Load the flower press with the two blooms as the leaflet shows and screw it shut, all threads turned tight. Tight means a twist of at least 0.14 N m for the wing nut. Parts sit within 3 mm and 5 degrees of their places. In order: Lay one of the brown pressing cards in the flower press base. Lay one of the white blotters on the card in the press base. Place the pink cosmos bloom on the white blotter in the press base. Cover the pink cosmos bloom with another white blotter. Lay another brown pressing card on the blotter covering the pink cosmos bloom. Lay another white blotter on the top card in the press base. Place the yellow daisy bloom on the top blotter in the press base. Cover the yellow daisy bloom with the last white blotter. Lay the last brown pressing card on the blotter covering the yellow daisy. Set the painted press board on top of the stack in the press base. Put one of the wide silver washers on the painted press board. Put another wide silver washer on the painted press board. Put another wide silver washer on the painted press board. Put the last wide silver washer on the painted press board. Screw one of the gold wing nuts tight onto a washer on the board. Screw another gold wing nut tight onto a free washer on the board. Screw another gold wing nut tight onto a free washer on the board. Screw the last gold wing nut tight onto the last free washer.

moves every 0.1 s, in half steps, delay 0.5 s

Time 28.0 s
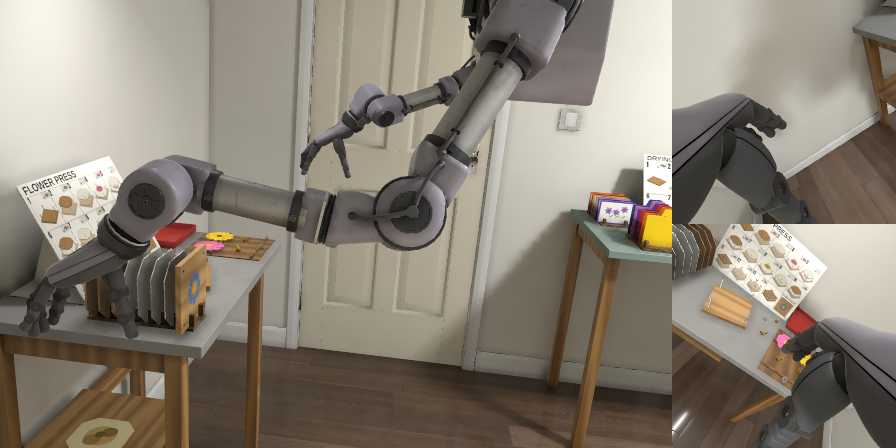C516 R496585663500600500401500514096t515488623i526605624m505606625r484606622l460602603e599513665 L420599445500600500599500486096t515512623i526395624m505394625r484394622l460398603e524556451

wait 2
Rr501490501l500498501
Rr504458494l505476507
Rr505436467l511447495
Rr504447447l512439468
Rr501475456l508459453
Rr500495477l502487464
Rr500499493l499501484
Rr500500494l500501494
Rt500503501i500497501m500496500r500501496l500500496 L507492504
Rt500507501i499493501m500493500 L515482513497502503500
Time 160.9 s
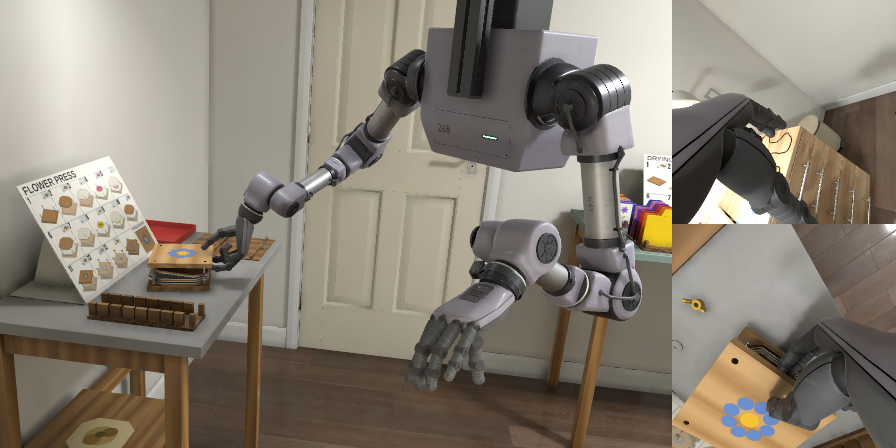C516 R425636631411542484541591507028t515529624i522565626m505579628r489540566l473538559e521569677 L543610444491596472584522549096t515512623i526395624m505394625r484394622l460398603e627602514

R504506501
R506504502
R508504500
R510504501
R512504501t500503500
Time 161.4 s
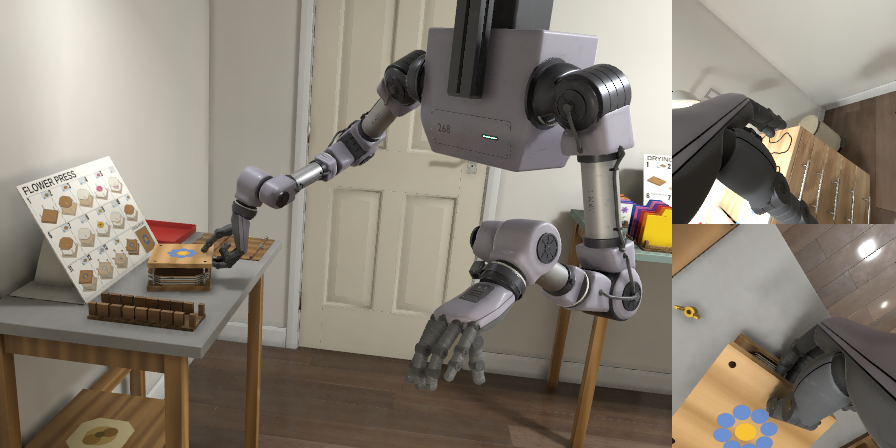C516 R426637631417554485553584509022t515529624i522565625m505566626r489540566l473538559e516569676 L543610444491596472584522549096t515512623i526395624m505394625r484394622l460398603e627602514

R512504503
hold
Rt501506499
Rt501507498
Rt501508498
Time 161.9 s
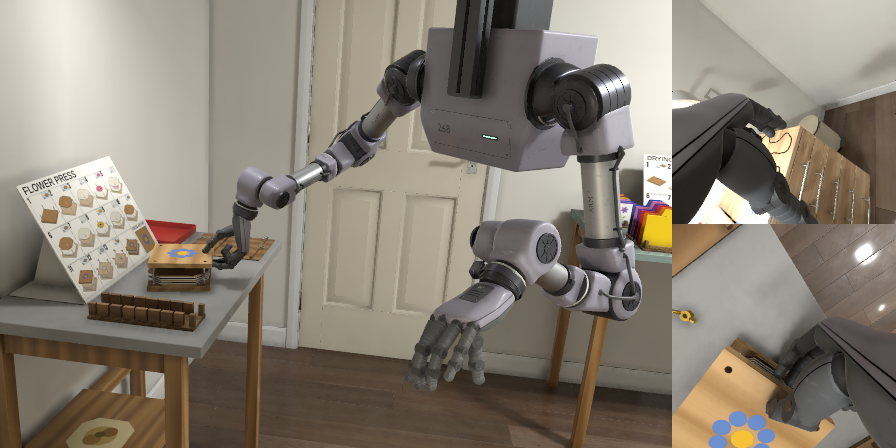C516 R427638631418555485554583509024t515526625i522565625m505565625r489540566l473538559e517569676 L543610444491596472584522549096t515512623i526395624m505394625r484394622l460398603e627602514

R502500501
R504496501t501508498
R504492501499500502500
R502494501499502512500t501507499
R500498500496502522500
R502504499494502529500t500499501
R502504501495502534500t500497501
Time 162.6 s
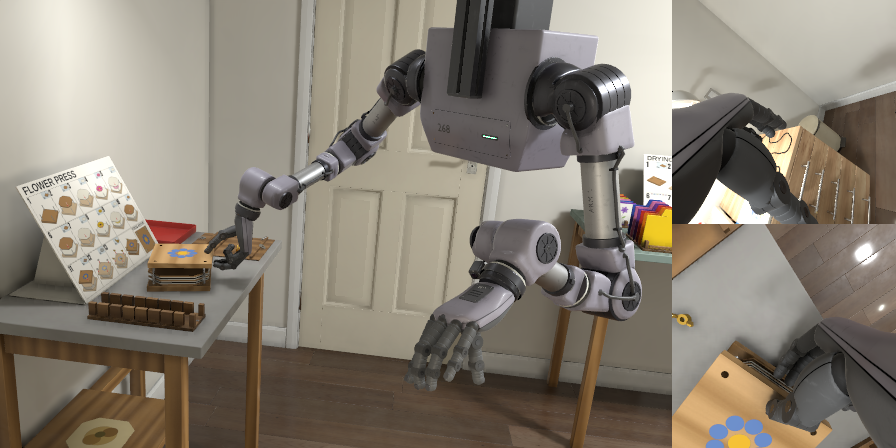C516 R428638631418555485554583509024t515526625i522565625m505565625r489540566l473538559e517568677 L543610444491596472584522549096t515512623i526395624m505394625r484394622l460398603e627602514

R501506498494502536500t500496501
R499504498495502534500
R494504498496502528500t500498500
R492502498497502520500
R492500498499500512500
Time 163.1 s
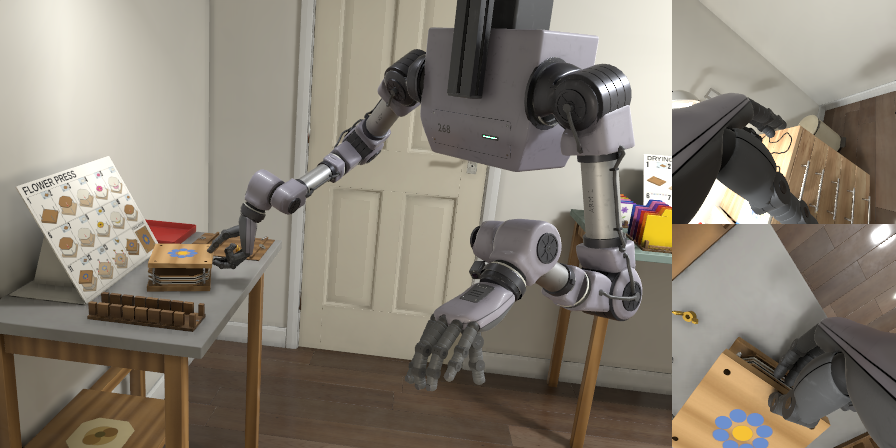C516 R428637631411544485543590506017t516533623i522565625m505565625r489540566l473538559e522568679 L543610444491596472584522549096t515512623i526395624m505394625r484394622l460398603e627602514

R496500499
hold
hold
Rt500501500m500499500
Rt500504500i500496500m500495500
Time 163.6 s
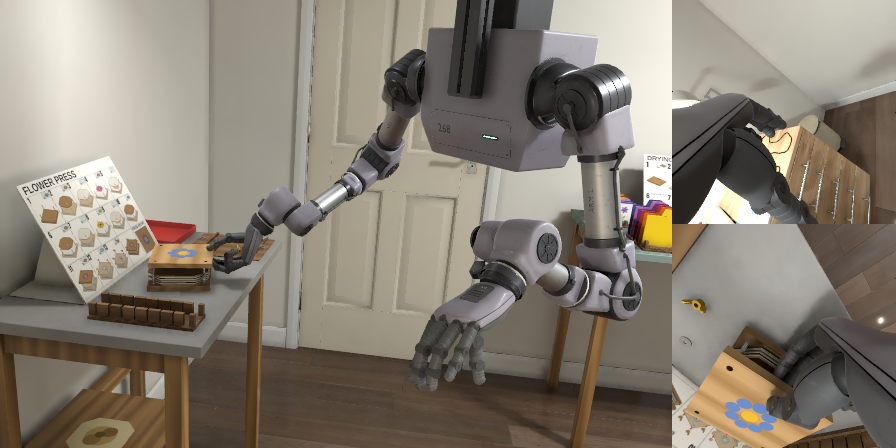C516 R427637631403520486520598502021t515530624i522565625m505565625r489540566l473538559e533577674 L543610444491596472584522549096t515512623i526395624m505394625r484394622l460398603e627602514

hold
Rt500504500m500495500
Rt500504500i500496500m500501500
Ri500496500m500501500
Rt499504500i500496500
Rt500504500i500501500
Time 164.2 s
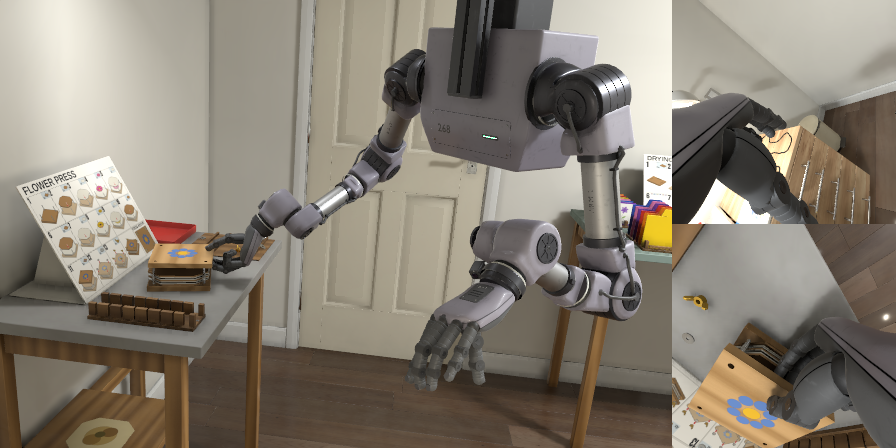C516 R427637631402517486517599502017t515531624i522564625m505563625r489540566l473538559e534577673 L543610444491596472584522549096t515512623i526395624m505394625r484394622l460398603e627602514

Rt500504499i500497499m500497499
Rt502515494i499490496m500492496r500500498l500500498
Rt503525489i499484494m500487494r500500497
Rt504528486i499483493m500486493l500500497
Rt504527487m500487494r500500497
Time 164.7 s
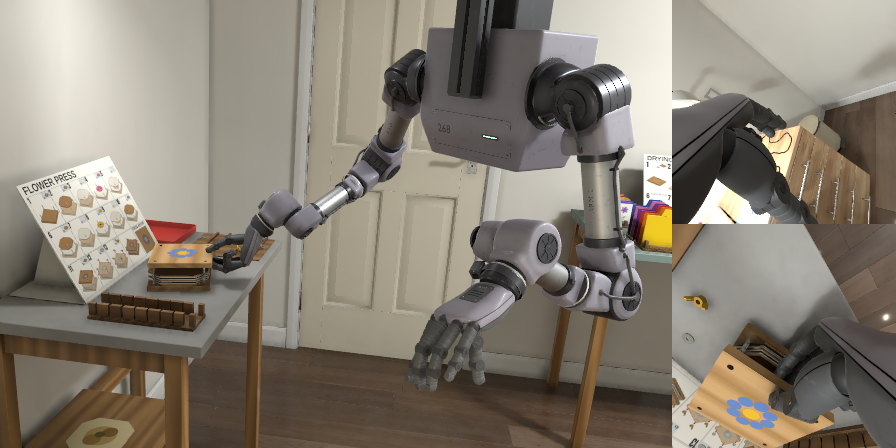C516 R427637631402517486517599502011t515535625i522560626m505562625r489540566l473538559e534577673 L543610444491596472584522549096t515512623i526395624m505394625r484394622l460398603e627602514

Rr500500497l500500498
Ri499483493l500500498
Rr500500497l500500498
hold
Rr500501497l500501498
R500496500499500504500
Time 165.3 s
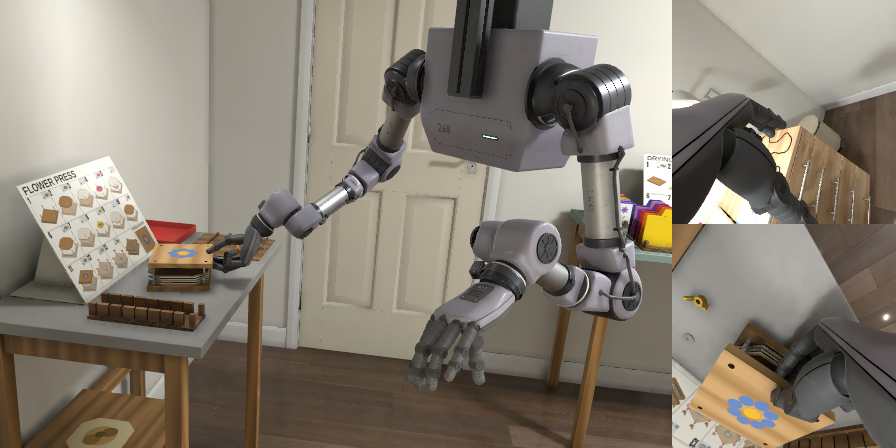C516 R427637631402517486517599502006t515539623i522560625m505560624r489540562l473538556e534577673 L543610444491596472584522549096t515512623i526395624m505394625r484394622l460398603e627602514

R500490500498500508500
R500486500499500512500r500501498l500501498
R500484500498500514500
R502484501498500514500
R502482501498500514500
R500484500498500514500
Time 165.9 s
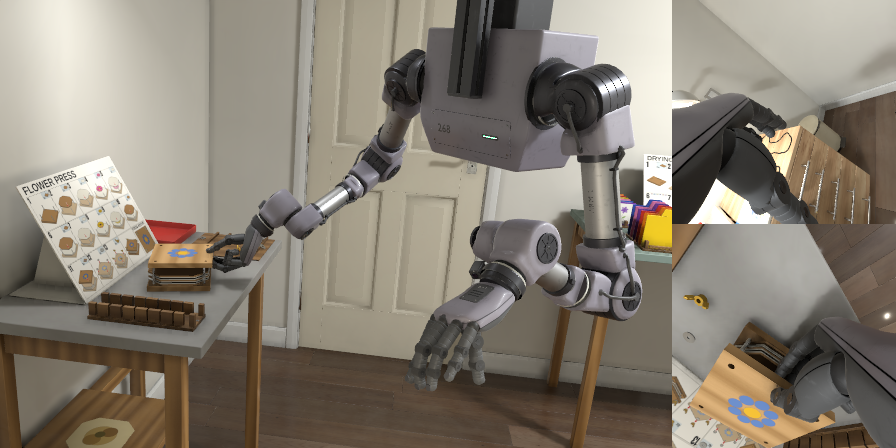C516 R427636631402516486516599502006t515539623i522560625m505560624r488541558l473539553e534577673 L543610444491596472584522549096t515512623i526395624m505394625r484394622l460398603e627602514

R498488499499500512500
R500494500i499484494m500489496r500501500l500501500
hold
hold
R498498499
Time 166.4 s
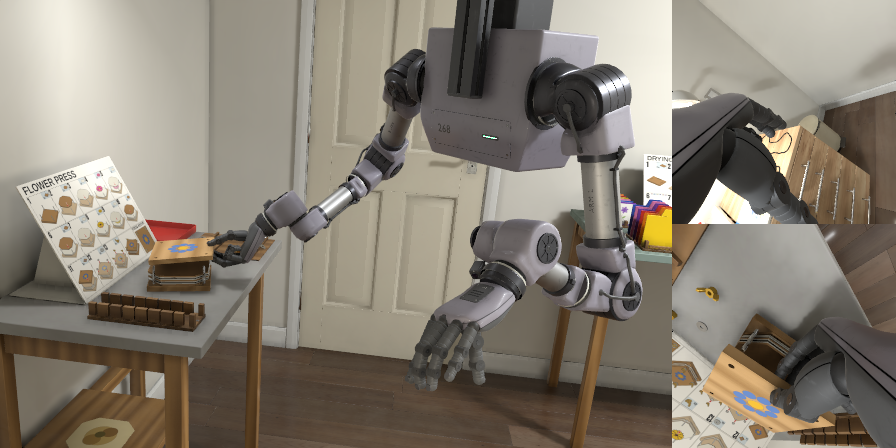C516 R427632631401503486503600500006t515538624i521559625m505559624r488542556l472539551e536576675 L543610444491596472584522549096t515512623i526395624m505394625r484394622l460398603e627602514

hold
R496500499499498498500
R494500498499498496500
R492500500502498494500
R492500500502498492500
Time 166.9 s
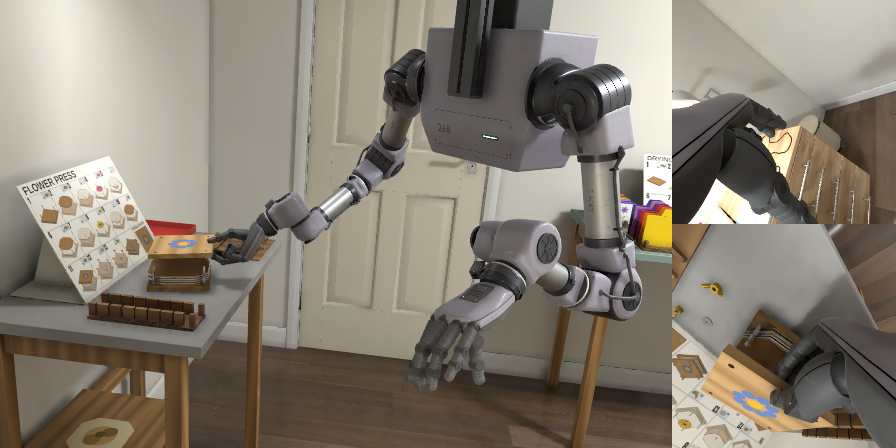C516 R427630631401500486500600500006t515537624i521558625m505559624r488543556l472540551e536576675 L543610444491596472584522549096t515512623i526395624m505394625r484394622l460398603e627602514

R494504500501498490500
R494504498500498492500
R496504499
R498504499
Rt505529486m500490496
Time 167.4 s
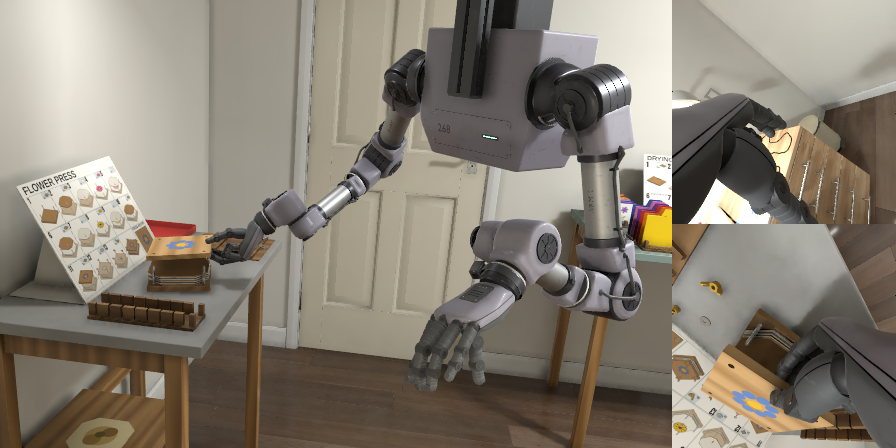C516 R426631631401504484504600500006t515537624i521558625m505559624r488543556l472540551e535575676 L543610444491596472584522549096t515512623i526395624m505394625r484394622l460398603e627602514

hold
hold
hold
R500500500502498501500
hold
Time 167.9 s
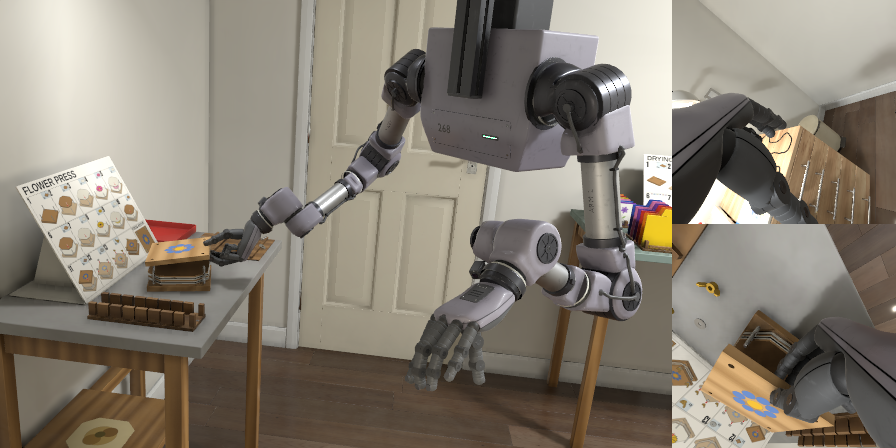C516 R425632631402509483509600501006t515537624i521558625m505559624r488543556l472540551e533575676 L543610444491596472584522549096t515512623i526395624m505394625r484394622l460398603e627602514

R500500500502498501500
hold
hold
R500502500500500500500
R500506500
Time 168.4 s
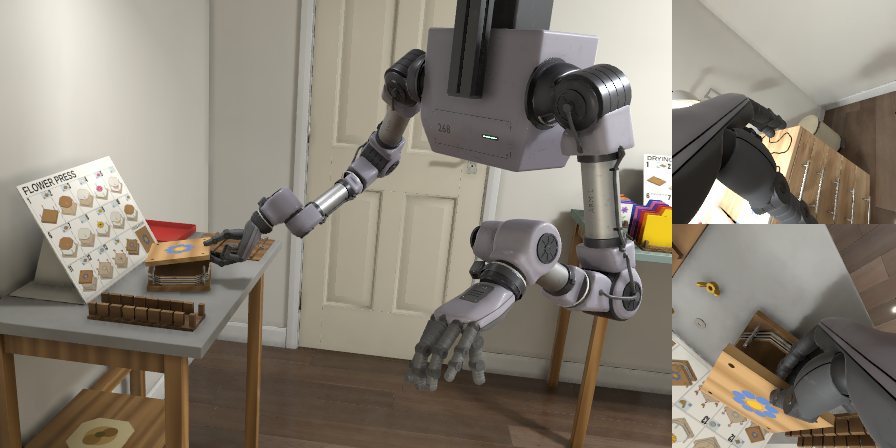C516 R425632631402509483509600501006t515537624i521558625m505559624r488543556l472540551e533575676 L543610444491596472584522549096t515512623i526395624m505394625r484394622l460398603e627602514

R500512500
R500514500
R500516500
R500516500
R500514500
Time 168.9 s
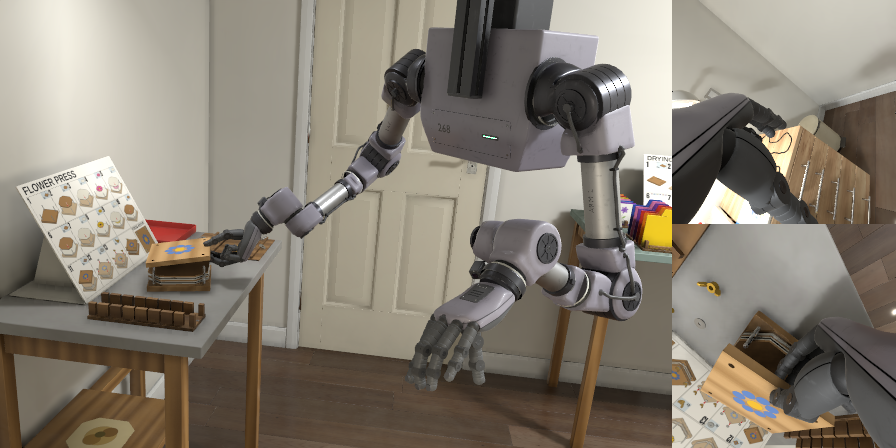C516 R425633631402509482509600502006t515537624i521558625m505559624r488543556l472540551e533575676 L543610444491596472584522549096t515512623i526395624m505394625r484394622l460398603e627602514

R500510500
R500506500
hold
hold
hold
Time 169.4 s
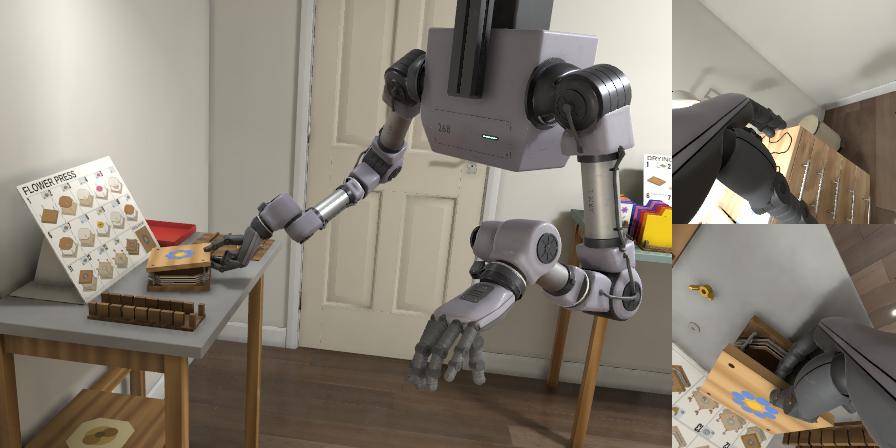C516 R425636631402509482509600502006t515538624i521558625m505559624r488543556l472540551e535578673 L543610444491596472584522549096t515512623i526395624m505394625r484394622l460398603e627602514

R498500499500500500500t502515494i499492497m500496498
Rt501500500i500499500m500499500
Rt500499500i500501500m500501500
hold
Rt500501499i500502500m500502500
Rt500500499m500502500
Rt500496499i500505500m500507501
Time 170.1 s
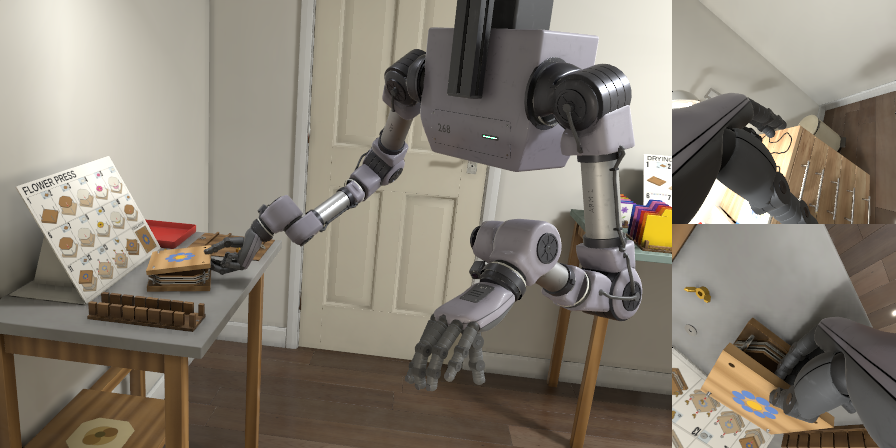C516 R425638631402509482509600502006t515537624i521558625m505558624r488543556l472540551e535579672 L543610444491596472584522549096t515512623i526395624m505394625r484394622l460398603e627602514

Rt500494500m500509502r500498505l500498504
Rt500494500m500511502r500497506l501497505
Rt500497501m500512503r500498508l501498506
R498500499501500496500m500513504l500499505
R498496501501502488500i500501501m500514504r500500504
